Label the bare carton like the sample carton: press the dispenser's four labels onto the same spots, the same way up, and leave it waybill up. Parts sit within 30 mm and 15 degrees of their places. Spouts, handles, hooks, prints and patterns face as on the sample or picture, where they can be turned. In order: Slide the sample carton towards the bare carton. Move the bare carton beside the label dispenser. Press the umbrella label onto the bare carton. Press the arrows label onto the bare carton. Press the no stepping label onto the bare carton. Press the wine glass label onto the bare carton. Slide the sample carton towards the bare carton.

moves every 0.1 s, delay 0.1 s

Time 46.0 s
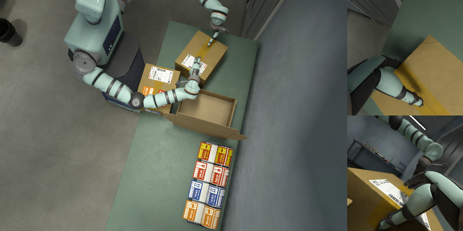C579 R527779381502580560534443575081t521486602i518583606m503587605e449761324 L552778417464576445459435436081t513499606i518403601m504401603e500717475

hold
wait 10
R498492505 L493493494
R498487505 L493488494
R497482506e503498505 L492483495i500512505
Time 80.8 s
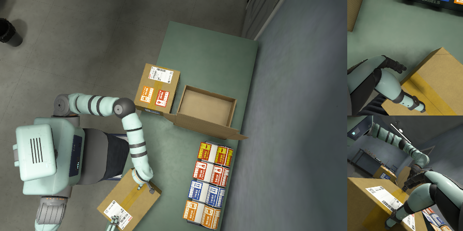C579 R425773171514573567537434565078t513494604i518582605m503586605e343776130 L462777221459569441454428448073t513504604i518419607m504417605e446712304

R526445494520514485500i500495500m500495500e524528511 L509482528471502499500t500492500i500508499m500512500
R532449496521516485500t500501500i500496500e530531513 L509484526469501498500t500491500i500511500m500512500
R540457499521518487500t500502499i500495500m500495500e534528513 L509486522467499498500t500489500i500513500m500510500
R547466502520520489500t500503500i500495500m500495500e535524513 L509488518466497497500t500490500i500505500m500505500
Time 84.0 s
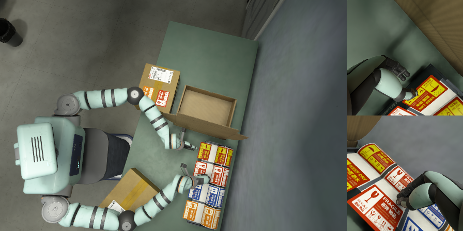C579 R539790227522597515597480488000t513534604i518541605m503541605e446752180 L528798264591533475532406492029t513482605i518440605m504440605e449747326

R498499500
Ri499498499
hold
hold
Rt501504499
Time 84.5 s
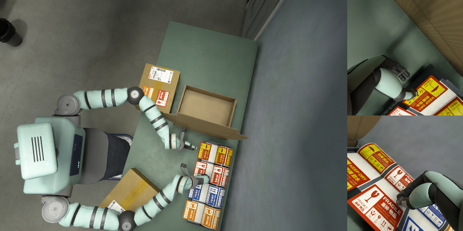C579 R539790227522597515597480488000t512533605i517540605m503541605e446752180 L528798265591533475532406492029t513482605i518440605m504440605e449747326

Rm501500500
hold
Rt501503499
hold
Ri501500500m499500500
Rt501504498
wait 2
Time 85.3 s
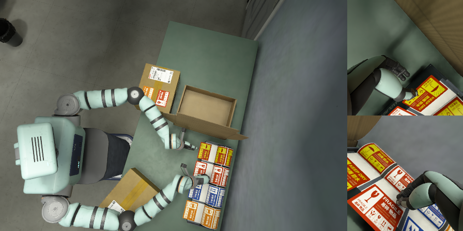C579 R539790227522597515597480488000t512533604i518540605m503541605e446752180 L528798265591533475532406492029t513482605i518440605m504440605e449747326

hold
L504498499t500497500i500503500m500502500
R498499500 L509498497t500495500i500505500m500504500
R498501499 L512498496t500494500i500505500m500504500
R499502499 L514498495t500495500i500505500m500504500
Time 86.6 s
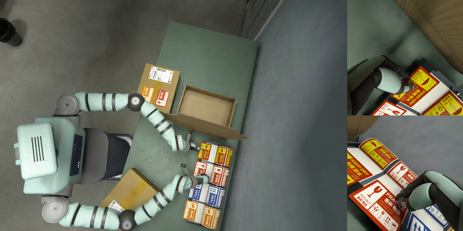C579 R539794227522597515597480488000t512533604i518540605m503541605e445754181 L536798262591533475532406492001t513468605i518455606m504452605e450748317

R499502500 L500496500t500494498i500505498m500501499
R498504500 L501493499t502483493i499513495m500503498
R498506500t501509497i499496498m501498499 L501492499t504473486i498519490m500507495
R498508500t502519492i498489495m501494497 L501492500t504471484i496522488m500508495
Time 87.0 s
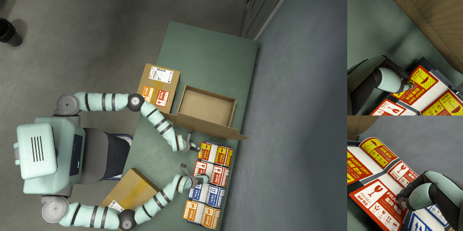C579 R539795227522596515597480488000t512533604i518541605m503541605e445755181 L536797262591533475532406492000t513465605i519456606m504456605e450748317

R498509500t504528485i497482490m501491495 L501491500t503471484i495524487m501509495
R498508500t505528485 L501489500t504473486i496525487m501511495
R498507499500500501500t506526486 L501488500t504474486i496527486m501512494
R497507499 L501487500t504474485i496526487m500512494
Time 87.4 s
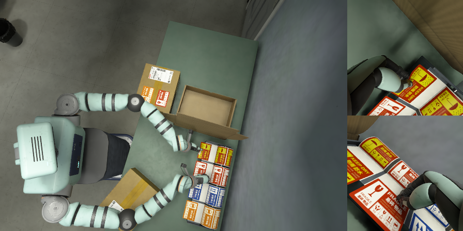C579 R540796227522596514597479488000t510539602i517537604m503540603e445755181 L536795262591534475533406492000t513461603i519453607m504453606e450747316

L502486500
L502485500
hold
L500488499
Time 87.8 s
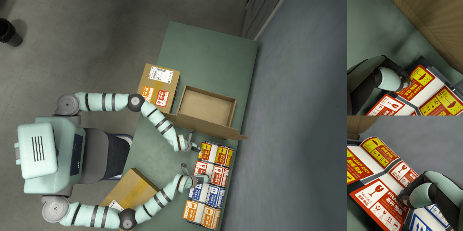C579 R540796227522597514597480488000t510540602i518537604m502540603e445755181 L537794262590535475533406491000t513459603i519449608m501448607e450746316

hold
Rt505516492i498489494m502494498
Rt503508496i500495498m501497500
Rt501500499i501500500m500500501 L500488499
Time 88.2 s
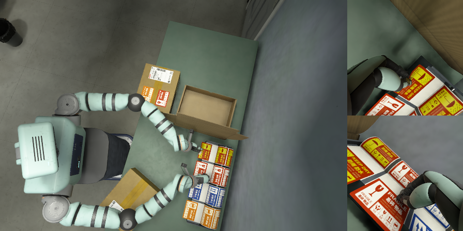C579 R540796227522597514597480488000t511540602i518537604m503540603e445755181 L537793262590535475533406491000t513458603i519449608m500447608e450746316

Rt500496500i500502500m500501502 L500486499
Rt500497500
Rt501503499i499498499m500500502
Rt502515494i498490496m500496500
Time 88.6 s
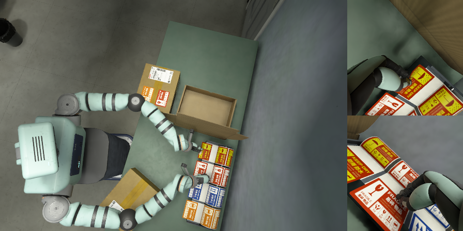C579 R540796227522597514597480488000t511537602i519539604m503540602e445755181 L537793263590535475534406491000t513458603i520448608m500446608e450745316

Rt504525487i498484491m501493498 L499489498
L499491498
Rm501492497 L498498499t502484490i496528487
Rt506523488i499485492m500491497 L498504499t503482489i496526488
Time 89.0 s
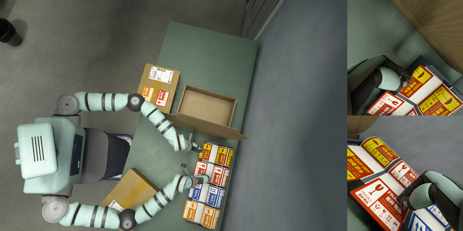C579 R540796227522597514597479488000t510539602i516536603m504541603e445755181 L537792262591534475533406491000t513455601i519452607m500447608e450745316

L497508499
Rm499491496 L497509499t504478487i496523488
L499508498
Rt504519489i499488493m498492497 Lt505476486i497520489
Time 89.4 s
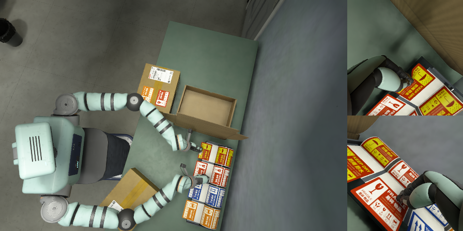C579 R539795227522597514597479488000t512540602i518537604m506541604e445755181 L536793263591532475531405492000t511459603i518459605m502457604e450746317

Rt504512493i499493496m498496499 Lt505479489i497517491m502506498
Rt503504497i501498499m498499501 Lt504486493i498512494m502505498
Rt503496500i503503501m500502503 L499501499t504489495i499508496m501504499
Rt502496500i504504501 L498501499t503497498i499502499m500499499
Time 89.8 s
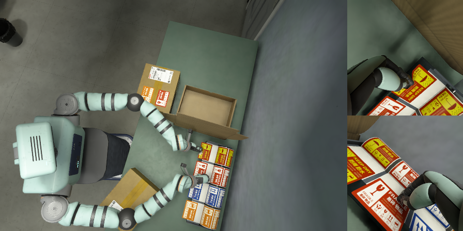C579 R540796227522597514597479488000t510540601i516537603m503540603e445755182 L536795263591532475531405492000t511456602i518463604m503457604e450747317

Ri502504501m499502503 L498502499t502513502i501488502m500490501
Rm499503503 L498503499t503521503i501479502m500485502
Rt500497501i501503502 L499503500t503521504i501479502m500490501
Ri501501501 L500503500t503523504i501481502m501491500
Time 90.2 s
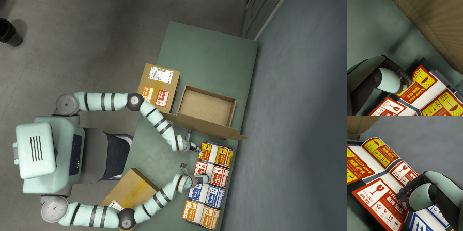C579 R539796227522597514597479488000t511538601i520540604m503540603e445755182 L535795263591532475531405492000t510459600i517460603m503449605e450747317

L500501500t503518502i500492500
L499500501t503516501
L498500501t503514501
Ri499499500m499504504 L498502500t501503500i500499500
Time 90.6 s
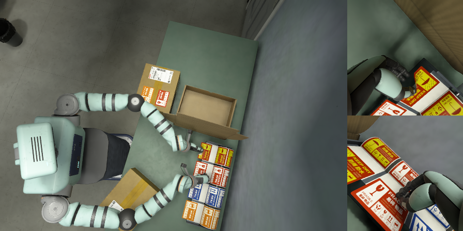C579 R540796227522597514597480488000t512536601i521542605m503539602e445755181 L536797263591533475532405492027t512480604i518440605m503440605e450748317

Lt500498500
L500501499
Lt499498500
Lt499498500
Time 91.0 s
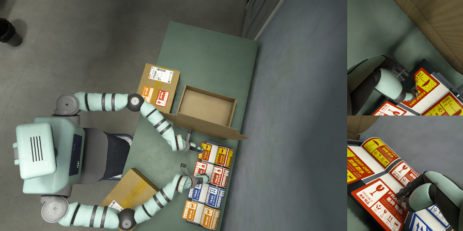C579 R539796227522597514597479488000t512536601i520542605m503539602e445755182 L535798263591533475532405492032t513484604i518439605m504440605e450749317

Lt499497500
Ri499498500
Lt499496500
L501499499t500499500i500505500m500505500
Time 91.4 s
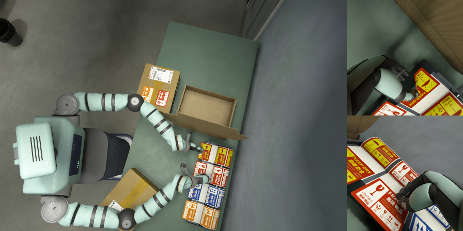C579 R539796227522597514597479488000t512536602i520541605m503539602e445755182 L535798263591533475532405492032t513484605i518439605m504440605e450749317

L502498498501501500500
L502498498i500505500m500505500
L501498499500501500500i500505500m500505500
Rm499504504 Li500505500m500505500
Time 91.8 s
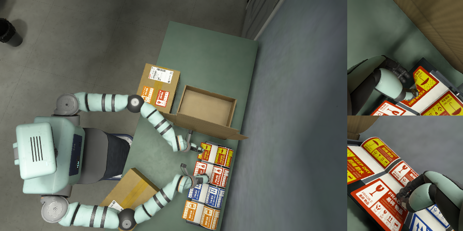C579 R539796227522597514597480488000t512536602i520541605m503539602e445755182 L536798262591533474532406491026t514483605i518445605m504445605e450749316

Li500505500m500505500
Li500505500m500505500
Li500505500m500505500
Li500506500m500506500
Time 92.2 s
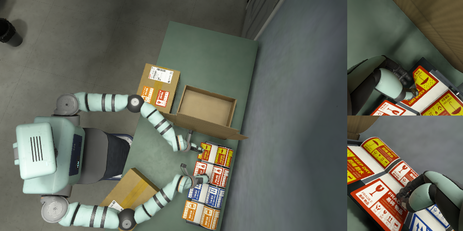C579 R539796227522597514597480488000t512536602i520541605m503539602e445755181 L536798262591533474532406491019t514482605i518451606m504451606e450749316

Li500506500m500506500
Ri499498499 L500498500t499497500i500503500m500501500
L500495500t499489498i499504497m500501498
L501493500t500479494i499510494m500504496
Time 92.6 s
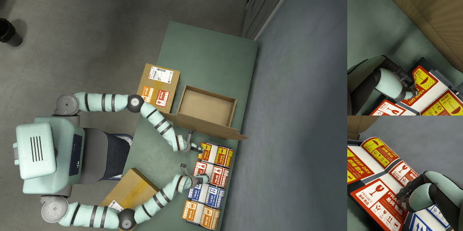C579 R539796227522597514597480488000t512535602i519541605m503539602e445755181 L536797262591533474531406491012t514481605i518457606m504456606e450749316

L501493499t502472489i499515491m500508495
L500494499t502474489
L500495500t502479490
L501494499m501501500
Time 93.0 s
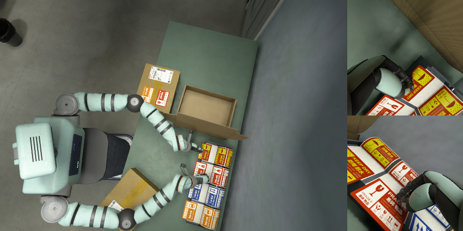C579 R539796227522597514597480488000t512535602i519541605m503539602e445755182 L537794262591533474531405491000t513468602i517462602m503463601e450747316

L501493499t503483492
L500492499
L500492499t503482492i499518492m500505499
Rt501510496i499492497m499502502 L500493500t500505504i501497502m499496504
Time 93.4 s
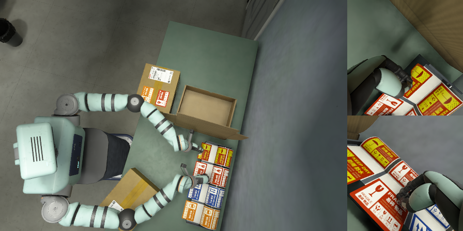C579 R539796227522597514597480488000t512535602i519541605m503538602e445755181 L537792262591533474531406491000t513465601i517460603m504462602e450746316

Rt503520490i498485493m500498500 Lt500501504i501498502
Rt504524487i496482491m500495498 Lt500499502
Rt504522489 Lt500495500m500498501
Ri499484491m501495499 Lt501490497i499506498m500501500
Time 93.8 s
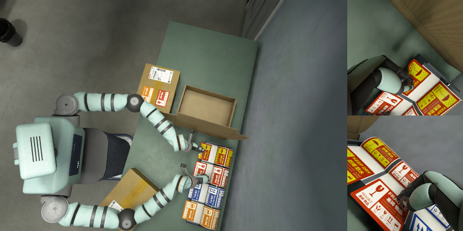C579 R539796227522597514597480488000t511540600i517537604m502539602e445755182 L537791262591533474531405491000t512467605i518458605m504460604e450745316

Lt501489496i499508497m500501499
R500499500500500500500t505520488 L500499500t501496499i500503499m500499500
Rt504520488i500485492 Lt501497499
hold
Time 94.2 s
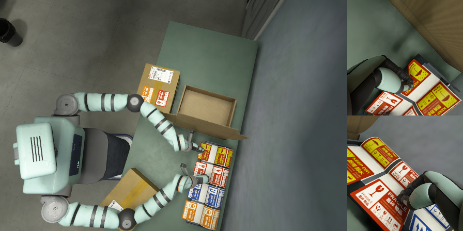C579 R540795227522597513597480489000t511541601i517537604m502539603e445755182 L538791262591533474532406491000t512466604i518459605m504460604e450745316

Rt504519487m501495498
Rt503519487i502485493
Rt503518487i502486493m501495498
Rt501511492i502491496m500497500 L495498500t500499499i500499500m500498501
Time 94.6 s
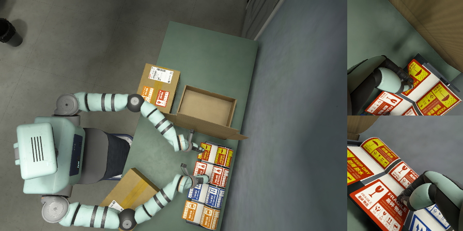C579 R540795227522597514597480488000t510540600i515537604m502539603e445755181 L538791262591533474532406491000t512466604i518459605m504459604e451745316

Rt500504496i505498499m500500501 L490496500t500506500i501489502m500491501
Rt499497499i507504502m499503503 L486498502499499497500t500514500i501485501m500481502
R498501500t499495500i507506503m499504503 L484503505498499494500t501514500i500482500m500486500
Rt497495500 L484508506498500491500m500489499
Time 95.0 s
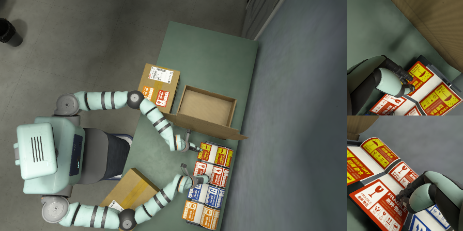C579 R540795227522597514597479488000t511538599i520538604m502539603e445755181 L533790262592529475528404492014t512474604i519449607m504447606e450745320

L485513505497500489500t500505500m500495499
L488515503496500489500m500497500
Ri500502500 L492514501497500490500
Ri499501500m499503502 L497510500498501492500
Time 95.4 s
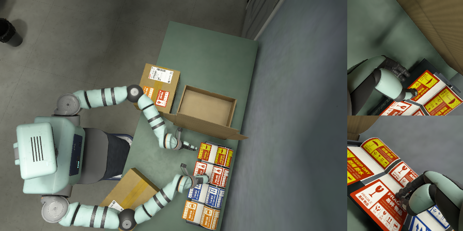C579 R540795227522597514597479488000t510535599i522540605m502540604e445755181 L528796264596513474513401497029t513482604i518440606m504440605e448750329

Ri499501500 L500506499499501496500
Ri499501500 L501502499499500498500
Rt498500500
Rm500503502 L500499500
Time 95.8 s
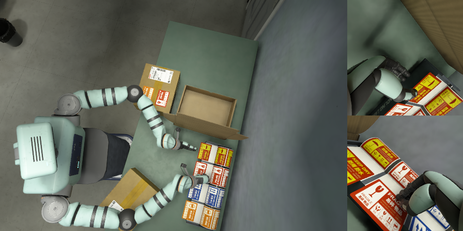C579 R540795227522597514597479488000t509534599i519538604m502540604e445755181 L528798264596507473507400498030t512482604i518440606m504440605e447754330

Ri500502501
L499499500
Rm499502502
Rt498500501
L500499499
Ri499499500
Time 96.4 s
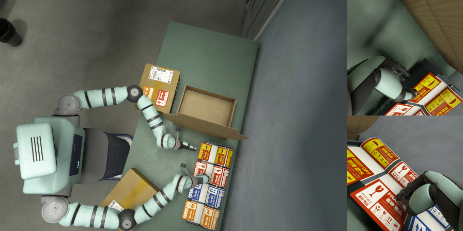C579 R540795227522597514597479488000t509534599i519540605m502540604e445755181 L528798264596507473507400498030t512482604i518440606m504440605e447754330

hold
hold
L504499499t500496500i500504500m500503500
L510499497t500494500i500506500m500505500
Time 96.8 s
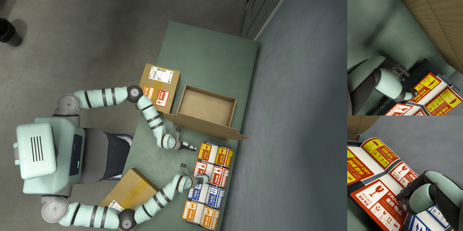C579 R540795227522597514597479488000t509535600i518539605m502540604e445755181 L528798263596507473507400498029t512482604i518440606m504440605e447754330

L513499496i500506500
L514499495t500495500i500506500m500505500
L511499496t500496500i500506500m500505500
L506499498t500496500i500506500m500505500
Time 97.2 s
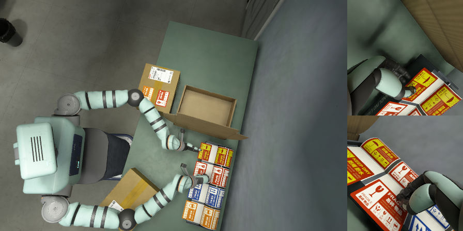C579 R540795227522597514597479488000t509535600i518539605m502540604e445755181 L534798262596507473507400498018t513476604i518446606m504445605e448754325

L502498499t500496500i500506500m500505500
Lt500496500i500507500m500505500
Lt500496500i500507499m500505500
Lt500495500m500505500
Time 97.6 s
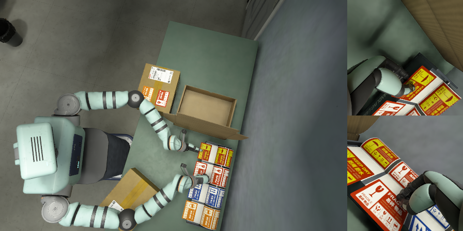C579 R540795227522597514597479488000t509535600i518539605m502540604e445755181 L536798261596507473507400498005t513471604i518455606m504452605e448754323

R499503500 Lt500495500m500505500
R499504500 Lt500499500i499501500m500501500
R499506500 L500497500t501489496i499508497m500502498
R499508500 L501494500t502479490i498516493m500505496
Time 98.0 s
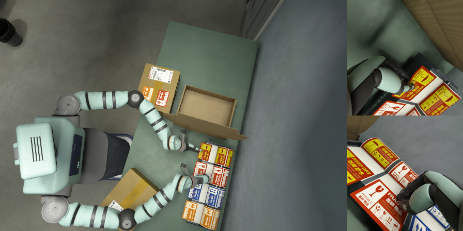C579 R540795227522597514597479488000t509535600i518539605m502540604e445755182 L536798261596507473507400498000t513468605i518457606m504456605e448754323

R498510500 L501493500t504472485i497521489m500508495
R498511500t499500499m499503502 L501492500i497522488
L501490499i497524487m501510495
R498511500 L502488499t503476487m502512494
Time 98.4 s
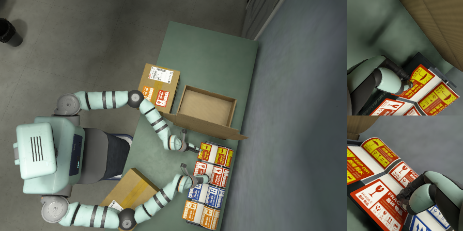C579 R540796227523597513597479489000t509535600i518539605m502540602e445755182 L536797261596508473507400498000t513464603i518456606m502455605e449753323

Rt499499500m499503504 L502486499500500499500t504475486i497523488m503511495
L502485499
L502485499
L502485499
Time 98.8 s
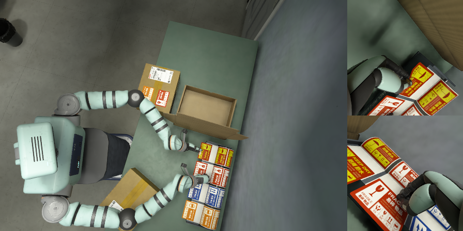C579 R540796227522597513597479489000t509534599i518539605m502540602e445755182 L536795261596509473509400498000t514460602i519450607m504449607e449751323

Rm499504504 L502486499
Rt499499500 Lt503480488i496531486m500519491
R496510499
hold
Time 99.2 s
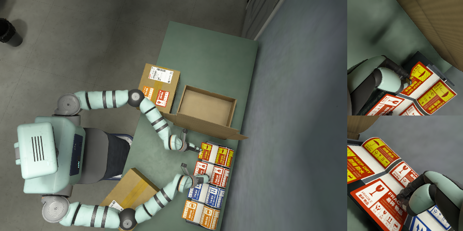C579 R540796227522597513597479489000t509534599i518539605m503540602e445755182 L536794262596509473509400498000t514459602i519448608m501446608e449751324

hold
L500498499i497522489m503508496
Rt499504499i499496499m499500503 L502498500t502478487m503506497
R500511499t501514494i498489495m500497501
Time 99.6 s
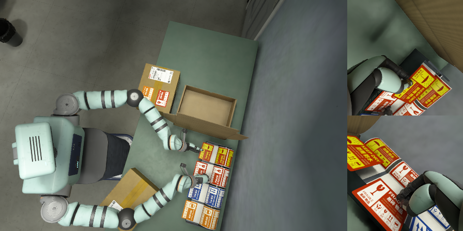C579 R539796227523596513597479489000t509534599i518539604m502541603e445755182 L536790261596507473507400498000t514461602i519455606m502455605e449750323

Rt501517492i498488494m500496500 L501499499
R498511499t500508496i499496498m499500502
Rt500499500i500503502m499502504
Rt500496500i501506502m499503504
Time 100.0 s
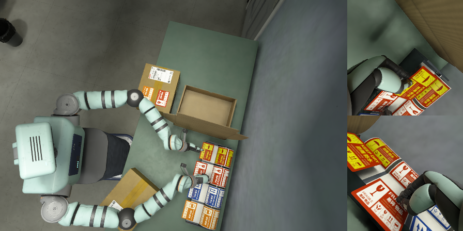C579 R540796227523596513597479489000t508536598i517534602m502541602e445755182 L537790261596507473507400498000t514461602i519455606m503454606e449750323

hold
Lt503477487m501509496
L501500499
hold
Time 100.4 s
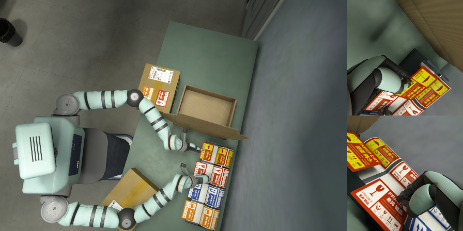C579 R540796227523596513597479489000t508533598i517535603m502540602e445755182 L537790261596507473507400498000t514460602i519455606m504453606e449750323

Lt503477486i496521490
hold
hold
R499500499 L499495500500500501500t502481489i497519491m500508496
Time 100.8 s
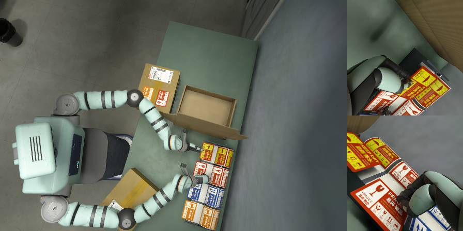C579 R540796227523596513597479489000t508533598i517535603m502540602e445755182 L537791261596507473507400498000t514460602i519455606m504453606e449750323

R498491499 L495491500501500502500t502484492i497517493m500506497
R495485499500497501500 L483491497502500502500t502486493i498515494
R489481498499494501500t501500501m500501501 L469492493502500501500t502488494i499514495m500505498
R480474495498489501500m501499500 L454491493503500501500t502488494i497512495m499504498
